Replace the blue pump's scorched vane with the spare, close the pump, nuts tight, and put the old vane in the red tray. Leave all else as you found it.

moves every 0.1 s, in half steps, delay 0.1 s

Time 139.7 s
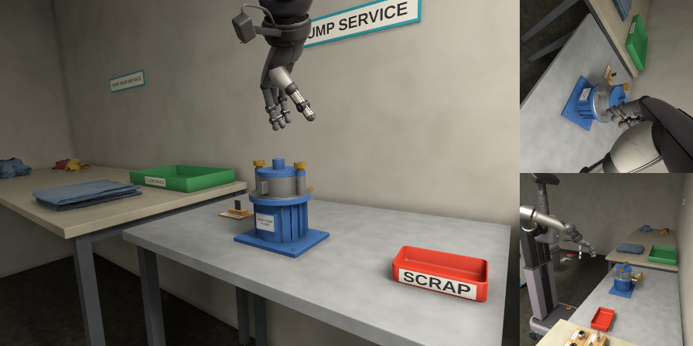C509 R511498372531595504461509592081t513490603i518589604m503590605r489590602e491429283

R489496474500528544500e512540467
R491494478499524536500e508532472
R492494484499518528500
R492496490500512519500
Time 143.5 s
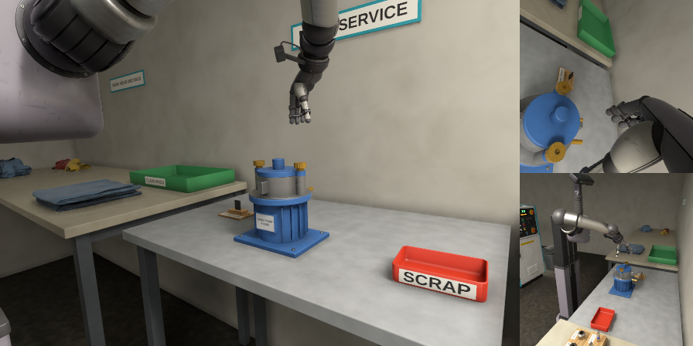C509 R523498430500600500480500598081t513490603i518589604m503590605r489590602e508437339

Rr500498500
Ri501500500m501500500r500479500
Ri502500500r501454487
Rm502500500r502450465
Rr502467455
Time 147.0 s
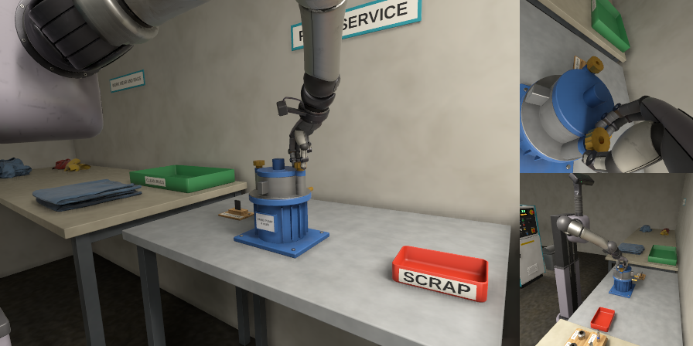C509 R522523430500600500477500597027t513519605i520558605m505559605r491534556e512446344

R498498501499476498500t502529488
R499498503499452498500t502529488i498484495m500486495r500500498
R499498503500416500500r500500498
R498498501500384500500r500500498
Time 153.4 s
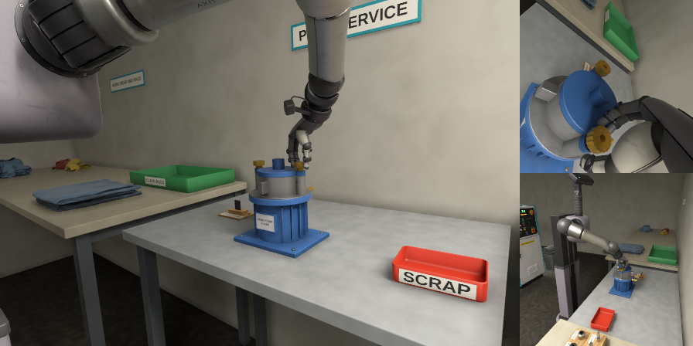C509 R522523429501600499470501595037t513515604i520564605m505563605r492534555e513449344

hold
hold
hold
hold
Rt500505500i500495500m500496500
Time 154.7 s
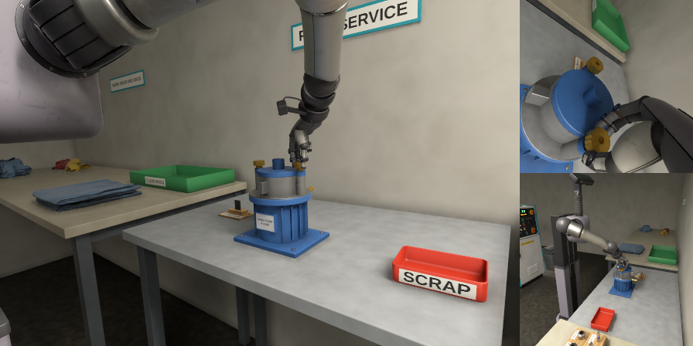C509 R522523430500600500477500597026t513519605i520557606m505557605r492534555e512447343

R497498499500438500500t502522493i498488496m500491496
R498498501500402500500i498487496m500490496
R498498501500374500500t501516495i499488497m500492497r500500498
R496498501503354501500t501517495m500491497r500500498
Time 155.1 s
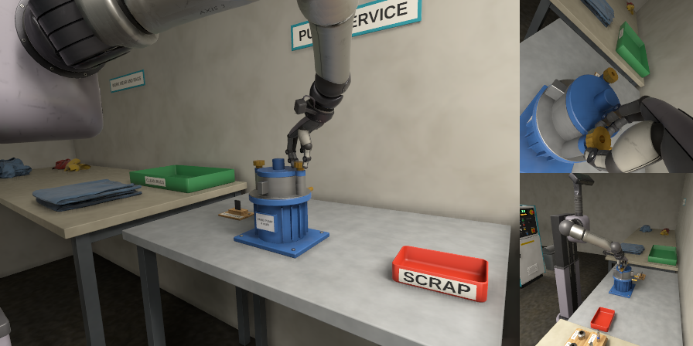C509 R522523429500600499442501581022t513522604i520557606m505557605r492534553e513451347

R496496501503346501500t501519494i498486496m500490497r500500498
R496496501503344501500t501521493i498485496m500489496r500500498
R496496501501344502500t501523492i497485495r500500498
R496496499498344501500t500516495i498489497m500492497r500501498
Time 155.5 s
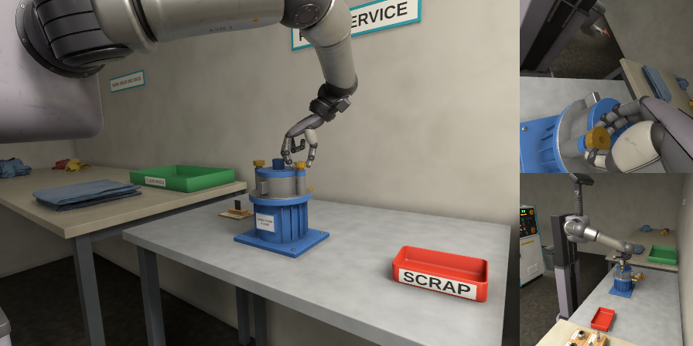C509 R522523429501600501400501508022t513522604i521556606m505557605r492534550e514455366

R497496499498344501500t501517495i498488497r500501498
R497496499498344501500t501520493i498487496m499490496
R497496499498344501500t501522493i498486496r500501499
R497496499500344500500t501520493i498488496r500501499
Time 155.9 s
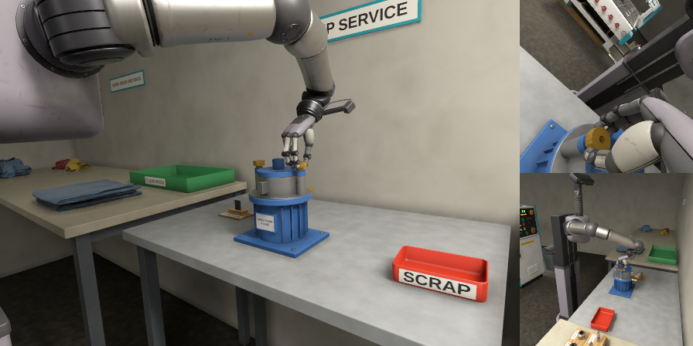C509 R522523429500600500431501427022t513522604i521556606m505556605r492535548e510456383

R499496498500344500500t501518495i498489497m500492498r500501499
R499496498500346500500r500501499
R499496498498346501500t501521494i498488497m501491497
R499498498498346501500t502523492i498487496m500490496
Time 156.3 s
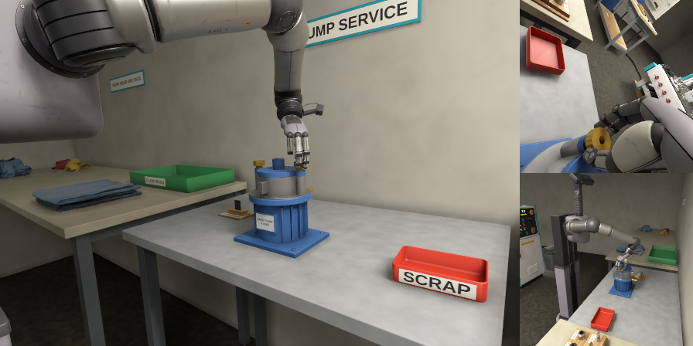C509 R522523429500600501514501401022t513521605i520555606m504556605r491536547e508450386

R500498500500344500500t502525491
R500498500500344500500
R499498498500344500500
R499498498500346500500
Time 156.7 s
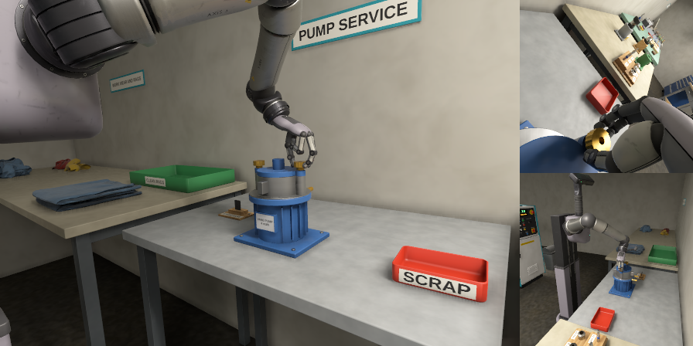C509 R522523430500600500586500449022t513521605i521555606m504555605r491536546e509443378

R499498498500346500500
R499498498500346500500
R497498499500348500500e503518368
R497498499500366500500
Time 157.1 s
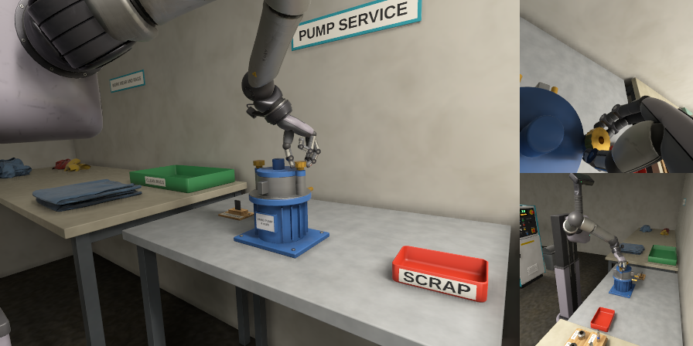C509 R522523430499600500594501534022t514521604i521555606m504555605r491536546e511440359

R500498500502392499500
R500498500502432499500
R500498500502466499500
Rt501523492i497486495
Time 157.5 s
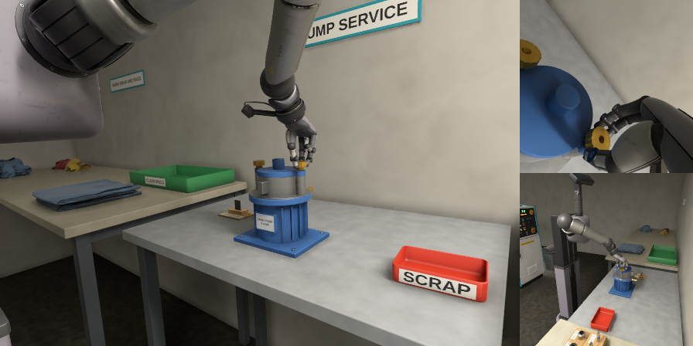C509 R522523429500600500560500580022t514522604i521556606m504556605r491536546e511443345

Rt500520494i497487496m501492497
Rt499516495i498489496m501493497
Ri498489497
Rt500509498i499495499m500497499
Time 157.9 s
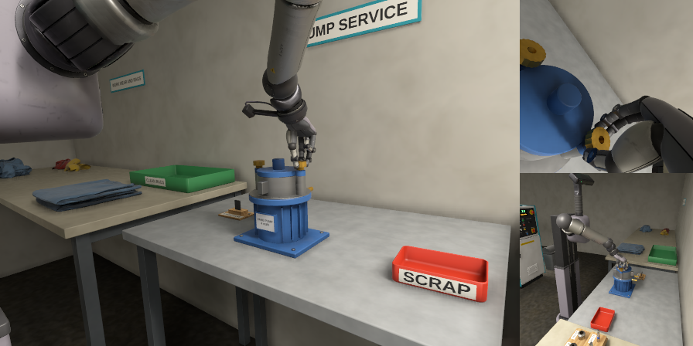C509 R522523430500600500557500582022t514521604i520556606m505556605r491536546e511443344

R500498500500504500500t500501500i499500500m499500500
R500498500500516500500t500499500i500501500m499501500
R500500500500536500500t500498500i500502500m500502500
R500500500500568500500t500497500i500503500m500504500
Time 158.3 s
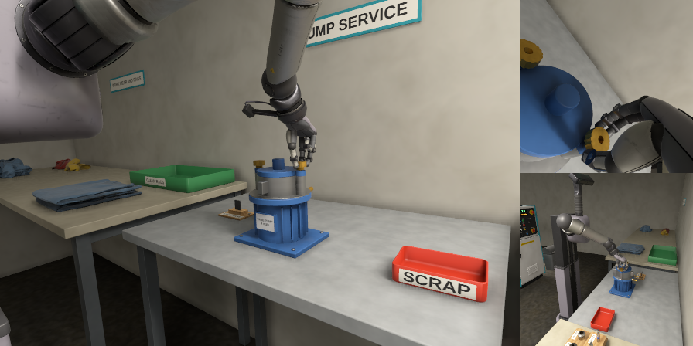C509 R522522429500600500561500579026t514519605i520558606m504557605r491536546e511443344

R498500501500600500500t500494500i500507500m500506500r500499502e507492571
R496498501499626498500t499496500i500505499m500505500r500499504
R496498501499638498500t499498500r500499504
R496496501501644497500m501501500r500499505
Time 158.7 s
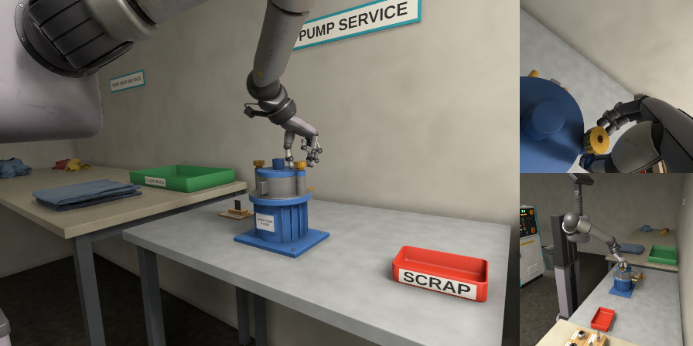C509 R522523429499600500594501533036t513515605i520564605m504563605r492535549e512441354

R496496501501644497500r500499504
R496498499499644498500r500499504e487520601
R496498499499644498500
R494498500499644498500
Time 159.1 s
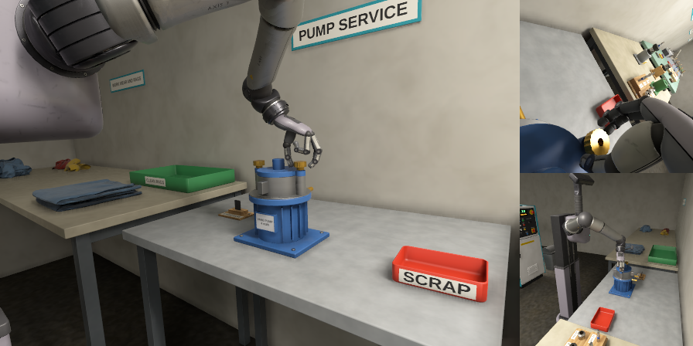C509 R522523429500600501588501453037t513515605i520564605m505563605r492534554e510441373

R494498502499644498500r500500501
R494498502500644500500
R496498501500644500500
R496498501500644500500
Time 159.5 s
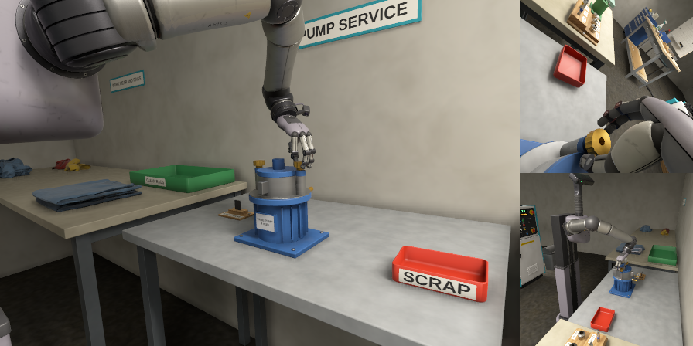C509 R522523429500600501524501403037t513515605i520564605m505563605r492534555e508447384

R496498499500644500500
R496498499500644500500
R497498499500644500500
R498496501500644500500
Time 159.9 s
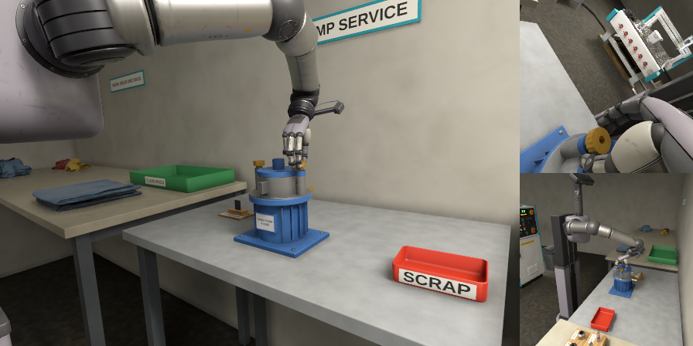C509 R522523429500600501445501417037t513515605i520564605m505563605r492534555e508454386

R498498501500644500500
R498498501500646500500
R497496499500646500500
R496496499501646502500
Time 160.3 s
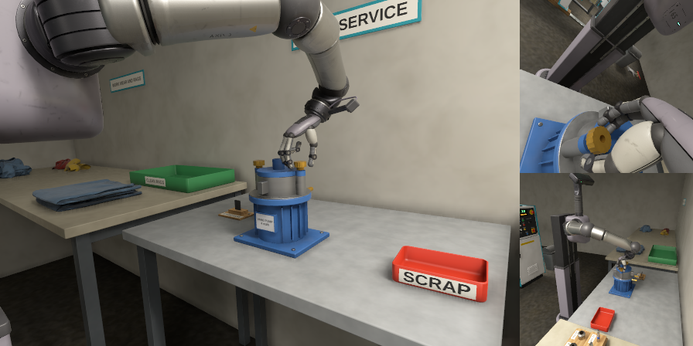C509 R522523429501600500403501474037t513515605i520564605m505563605r492534555e512456376

R496496499501644502500
R496498499501644502500
R496498499500644500500
R496498501503636501500
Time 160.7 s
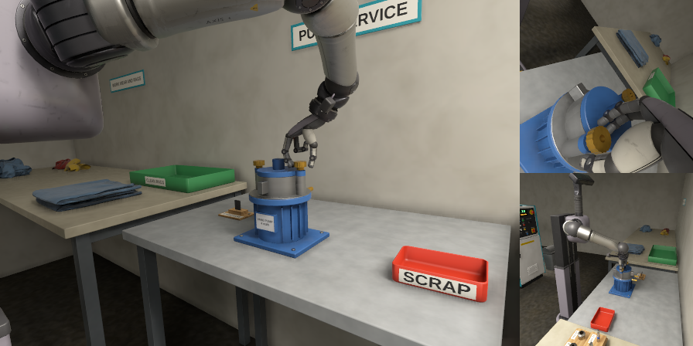C509 R522523429501600499422501563037t513515605i520564605m505563605r492534555e515453356

R496496501503618501500e483472430
R495496504504586501500
R497496503503550501500
hold
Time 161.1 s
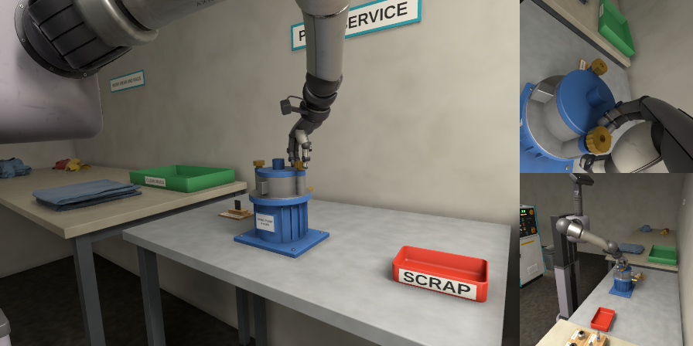C509 R522523429501600500474500597037t513515605i520564605m505563605r492534555e512449343

hold
hold
hold
Rt500505500i500496500m500496500
R496500501500498500500m500495500
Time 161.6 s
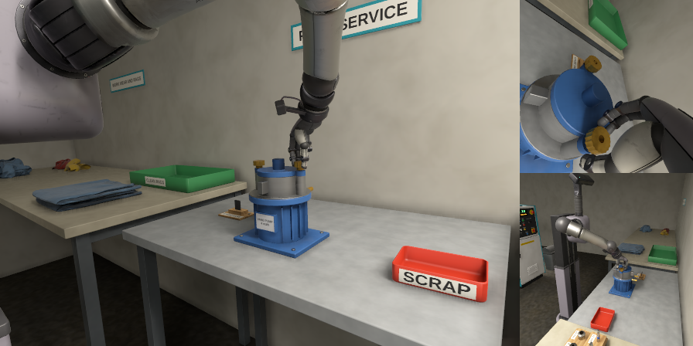C509 R522523429500600500480500598037t513515605i520564605m505563605r492534555e512447342

Rt500505500i500496500m500495500
R498498501500496500500t500505500i500496500m500495500
Ri500496500m500495500
R498498501500496500500t500499500i500496500m500500499
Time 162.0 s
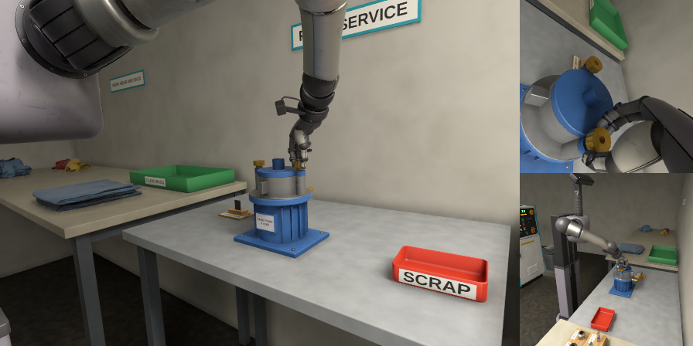C509 R522523429500600500479500598027t513519605i520559605m505558605r492534555e512447342

R498498501500494500500t500505499i499499500m500497499
R498498501500488500500t501515496i499495499m500493497r500500498
R498498501500466500500t502523492i498491497m499489496
R498498501500438500500t502525492i499489497m499488496r500500497
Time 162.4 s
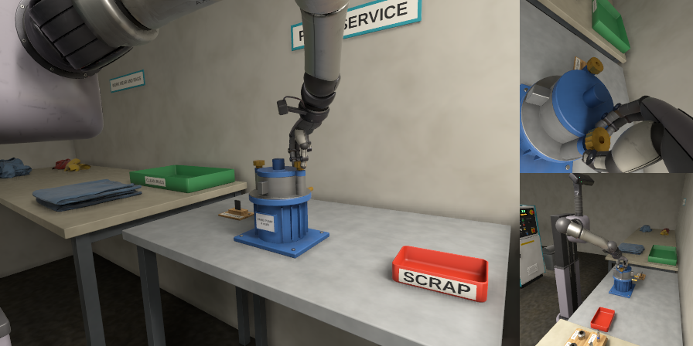C509 R522523429500600500475500597025t513520605i520558605m506557605r492534555e512448343

R498498501500402500500i499488497
R496498501500372500500m500488496r500500498
R496498501500354500500t500522492r500500498
R496498501503346501500m500487495r500500498
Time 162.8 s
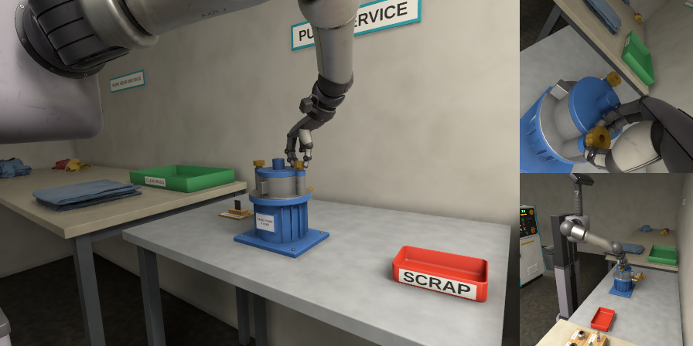C509 R522523429500600499442501581022t514523604i520558605m504557605r492534552e514453350

R496498501501344502500
R496496499501344502500r500500498
R496496499501344502500
R496496499498344501500
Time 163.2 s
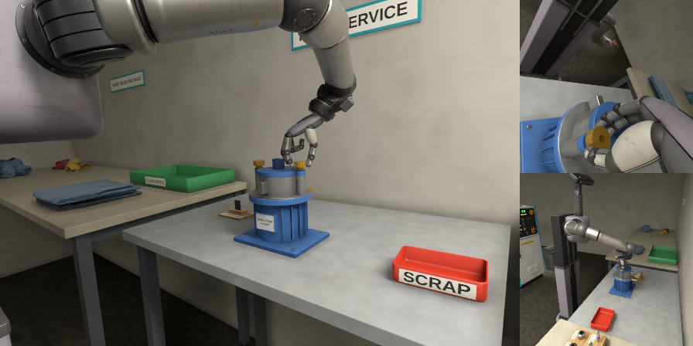C509 R522523429501600500400501497022t514523604i521557605m504556605r492534550e513456371

R497496499498344501500t499523492r500501498
R497496499498344501500
R497496499498346501500
R497496499500346500500
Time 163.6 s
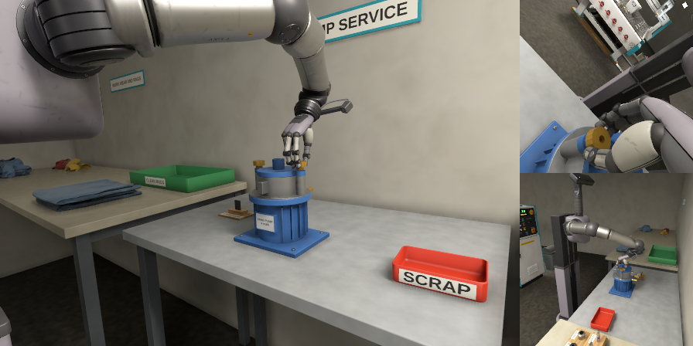C509 R522523429500600501440501420022t514522604i521557605m504556605r492535548e509455385

R499498498500346500500m500489496r500501499
R499496498500344500500
R499496498499344498500
R499498498499344498500
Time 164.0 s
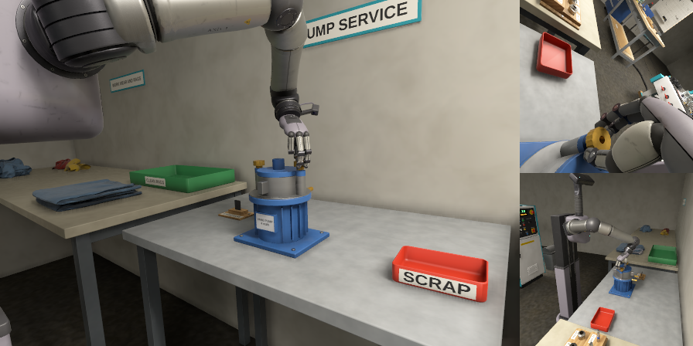C509 R522523430500600501524501403022t513522604i521556605m504556605r492536547e508449385

R499498498498346501500
R501498497498346501500
R501498497498346501500
R501498497500344500500e516498370
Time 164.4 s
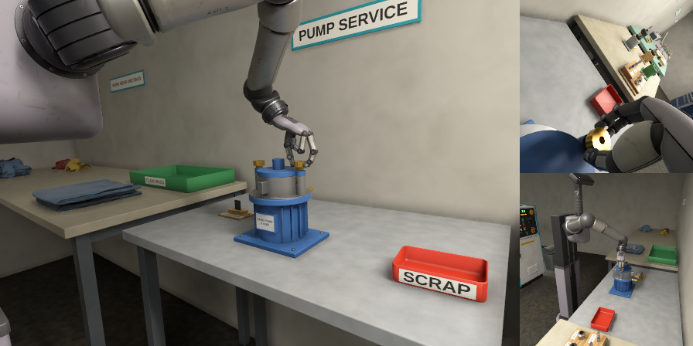C509 R522522430500600500586500449022t512522605i521556605m504556605r492536547e510442374

R499498498501344502500
R499498498501348502500
R499498498502366499500
R499498498502392499500
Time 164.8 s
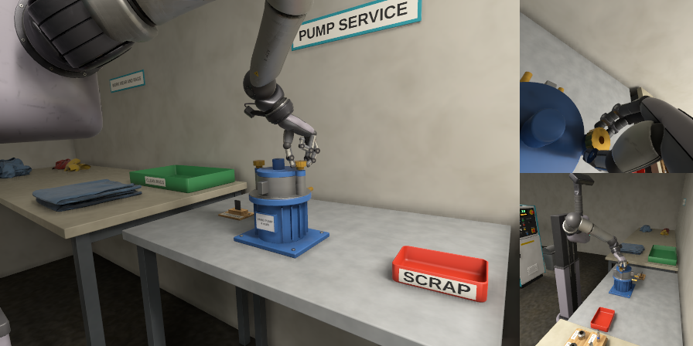C509 R522522430499600499590501544022t513521605i521556605m504555605r492536547e512442353

R500498500502432499500
R502498499502466499500
hold
hold
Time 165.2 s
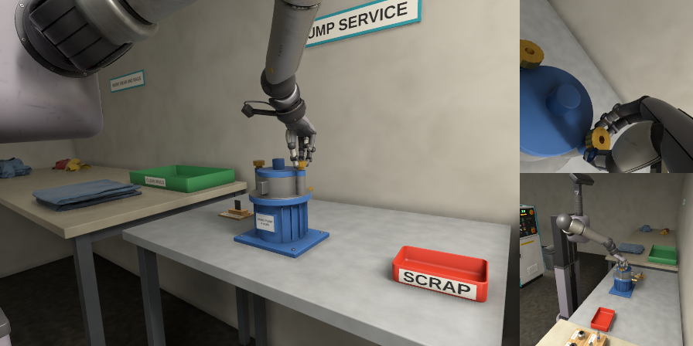C509 R522522429501600500559500580022t513522605i521556605m504556605r492536547e511443344

hold
hold
R502500499501504502500t499512497i499495499m501494498
R502500499501510502500t499500500i500499500m500499500
R500500500501528502500t500499500i500501500m500501500e503506510
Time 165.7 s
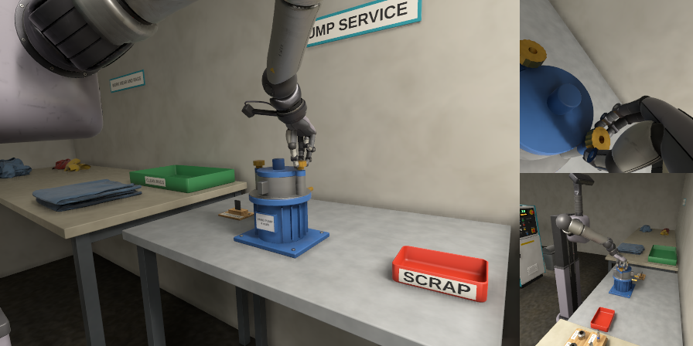C509 R522522429501600500557499582023t513521605i521557605m505556605r492536547e511443343

R500500500500552500500t500498500i500503500m499503500
R500500500500586500500t500497500i500504500m500504500
R500498500500616500500t500494500i500506500m500506500r500499502
R499496503499634498500i499504500r500499504e502488615
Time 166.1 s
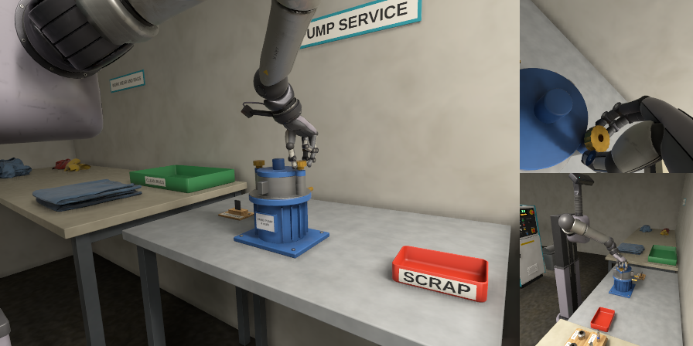C509 R522523429500600500581500559030t513518605i521561606m504560606r492536547e511443347

R497496503499642498500t500497500m501503500r500500505
R496498501501644497500r500499505
R496498499501644497500t500501500r500499504
R496498499499644498500r500499504
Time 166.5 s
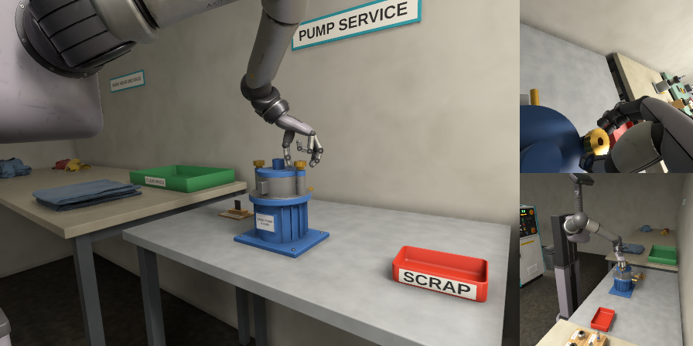C509 R522522429499600500598501482037t513514605i520564606m505564606r492534552e511442366

R494496502499644498500
R494496502499644498500
R494498502499644498500
R496498499500644500500
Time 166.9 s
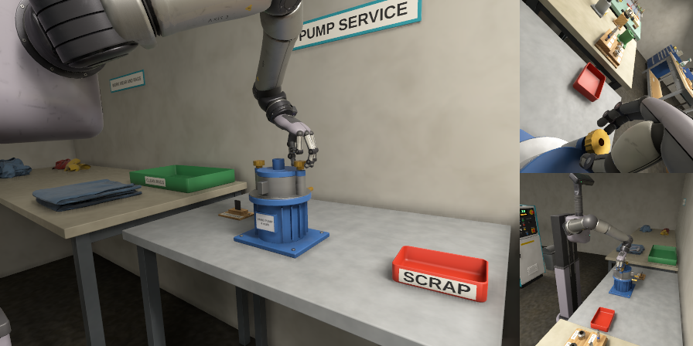C509 R522522429500600500562500421037t513515605i520564606m505564606r492534555e509445381

R496498499500644500500
R496498501500644500500
R496498501500644500500
R496498501500644500500
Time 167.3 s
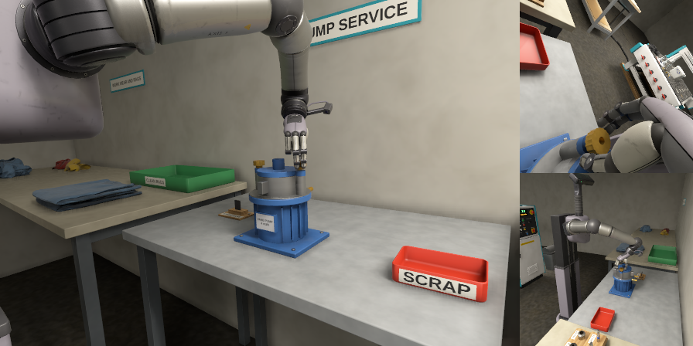C509 R522522429500600500473500404036t513515605i520564606m505564606r492534555e508452387

R497498499500644500500
R497498499500644500500
R497496499500644500500
R497496499500646500500
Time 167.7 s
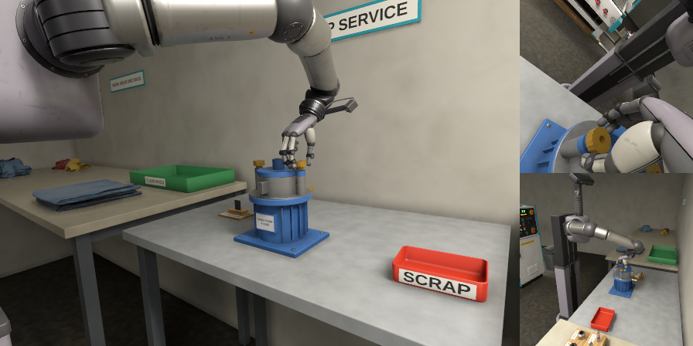C509 R522523429501600501411501455036t513515605i520564606m505564606r492534555e511456381

R497496499500646500500
R496498499500646500500
R496498501501644502500
R496498501501644502500
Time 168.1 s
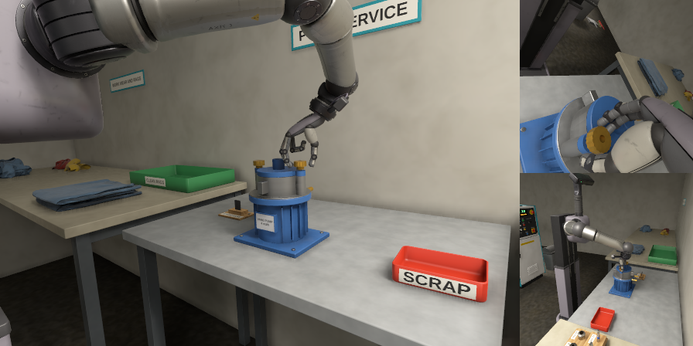C509 R522522429502600500404501526036t513515605i520564606m505564606r492534555e514454364

R496498501501642502500e488488388
R496498501503628501500
R496496501504604501500
R495494504504568501500
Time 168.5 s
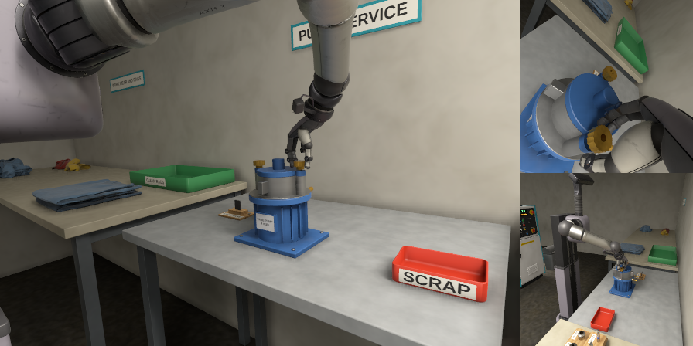C509 R522523429501600499452502588036t513515605i520564606m505564606r492534555e513452345

hold
R497498503
hold
hold
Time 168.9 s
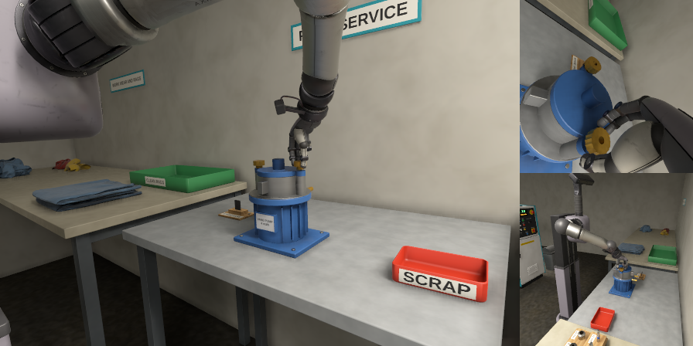C509 R522522429500600501480499598036t513515605i520564606m505564606r492534555e512449341

hold
Rt499506500i500494500m500494500
R498500501500498500500
Rt500506500i500494500m500494500
R498498501500496500500i500494500m500494500
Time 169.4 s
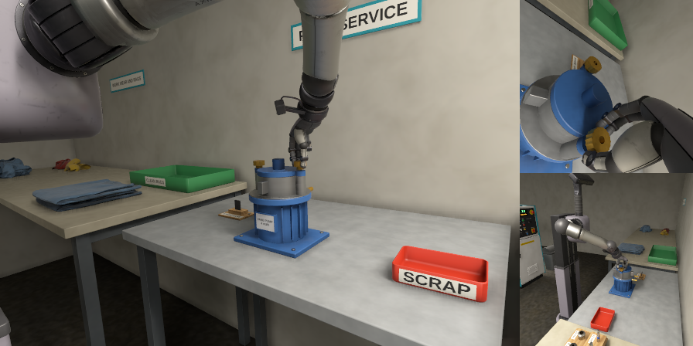C509 R522522429500600501479500598027t512519605i520559606m505559606r492534555e512449341

R498498501t500500499i500496500m500499500
R498498501498496501500t500510498i499495499m500495498r500500499
R497500499500494500500t501520494i498492497m500491496r500500497
R497498499500488500500t502526491i498488496m499488495
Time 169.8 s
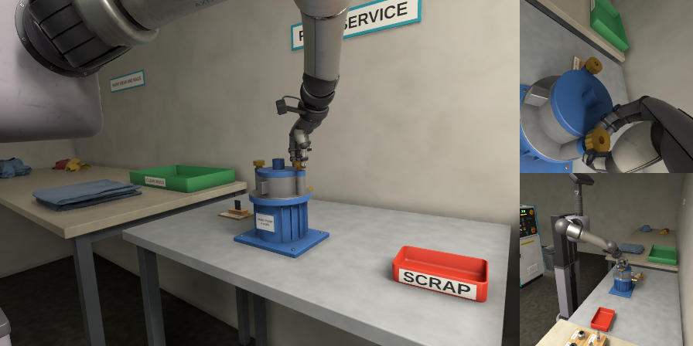C509 R522522429500600500477500597025t513520605i520557606m505557606r492534555e512449341

R498498501500466500500
R498498501500438500500i499487496m499487495r500500498
R498498501500402500500r500500498
R498498501500372500500r500500498
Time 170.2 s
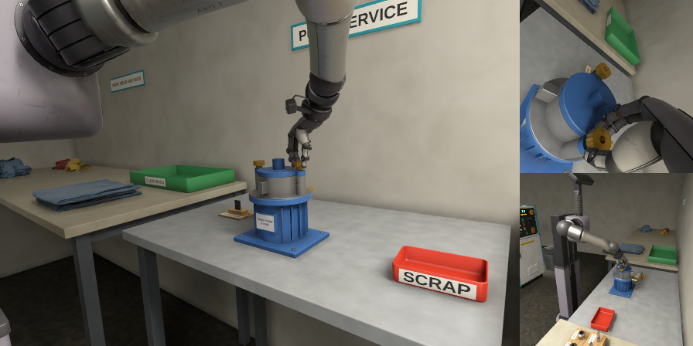C509 R522522429500600500462500593023t513522604i520557606m504557606r492534552e513451343

R499496503500354500500
R499496503503346501500t501523492r500500498
R496496501501344502500
R496496501501344502500
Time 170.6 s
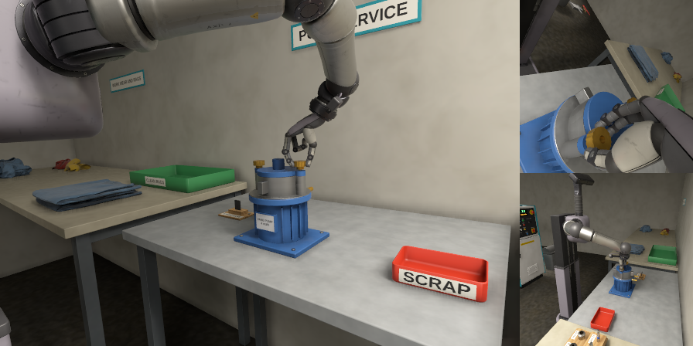C509 R522522429501600500405501530022t513522604i520557606m504557606r492534550e515455360

R496496501500344500500r500501498
R496496501500344500500
R497496499498344501500
R497496499497344499500
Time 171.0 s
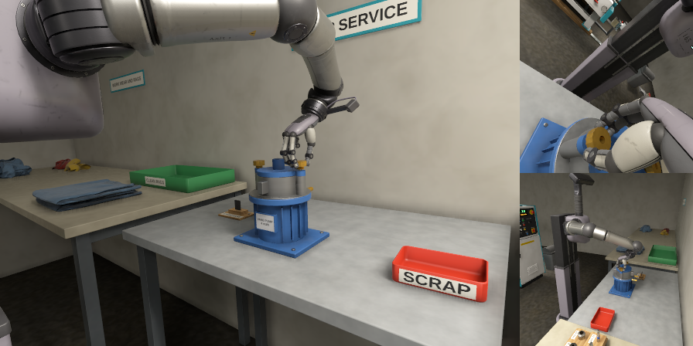C509 R522523429500600501417501445022t514522604i520556605m504556605r492535548e511457379

R497496499497344499500t500524492m501488495r500501499
R497496499499344498500
R499496498499342498500
R499496498499342498500
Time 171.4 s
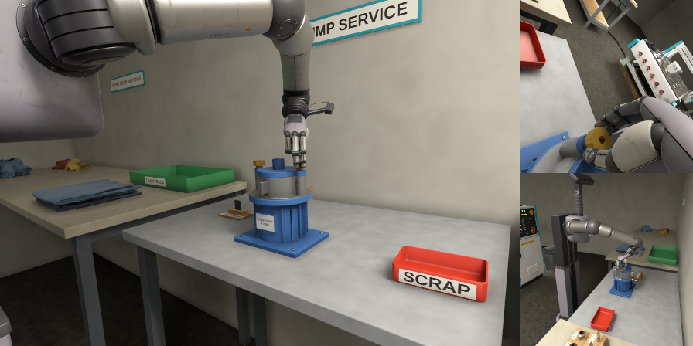C509 R522522429499600501490501400023t513521605i521556605m506556605r492536547e508453386

R499496498499344498500
R499496498499344498500
R499496498500344500500
R499498498498344501500
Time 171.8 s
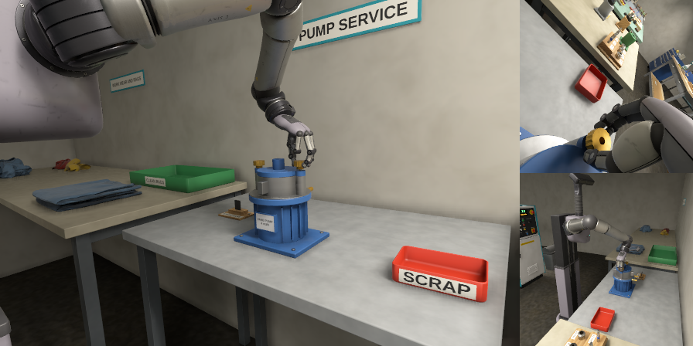C509 R522522430500600501572500431023t512521605i521555605m506556605r492536547e509445380

R499498498498346501500
R499498498500346500500e513498374
R499498498500344500500
R497498499500348500500
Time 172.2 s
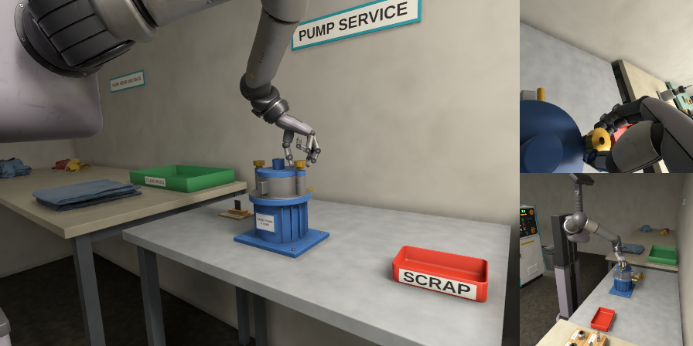C509 R522522430499600500599501512023t512520605i521555605m506556605r492536547e511441364

R497498499502366499500
R499498498502392499500e493522416
R499498498502430499500
hold
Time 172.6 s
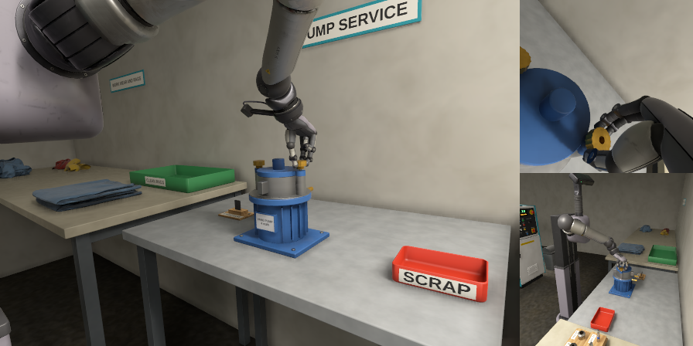C509 R522522430500600500565500576023t513521605i521555605m506556605r492536547e511444345

hold
hold
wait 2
R501498497501504502500t500513497i499494499m499494498
R501498497501510502500t499500500i500499500m500499500
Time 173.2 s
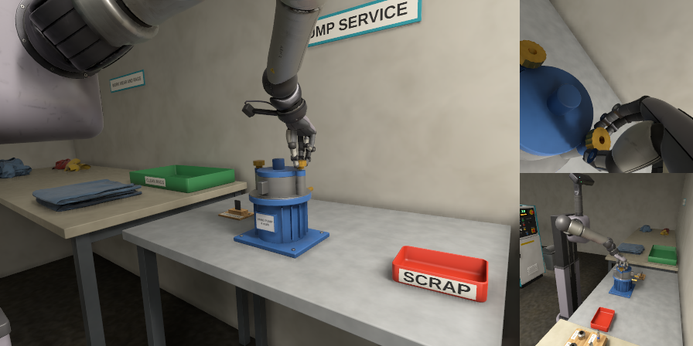C509 R522522430501600500557500582023t513521605i521555605m506556605r492536547e511445342

R499498498500528500500t500498500i500501500m500501500
R499498498500552500500t500497500i500502500m500502500
R500500500500588500500t500497500i500503500m500503500
R500500500500616500500t500494499i499506499m500506499r500499502
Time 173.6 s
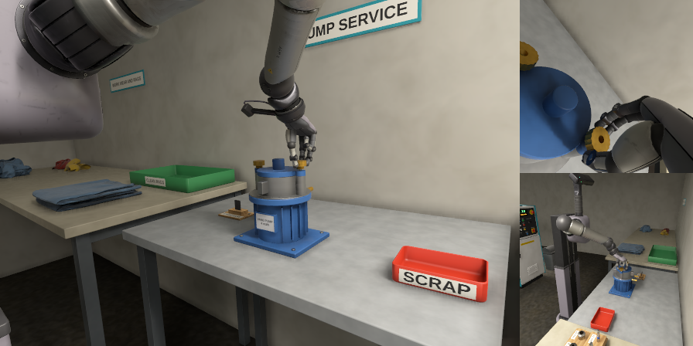C509 R522522429500600500567500575027t513519605i521558606m506559606r492536547e511445344

R499498503501634497500t500496499i499506499m500505499r500499504e503484613
R499496503501642497500t500498500i499504500m499503500r500499504
R496498501501644497500i499501500r500499505
R496498499499646498500r500499505
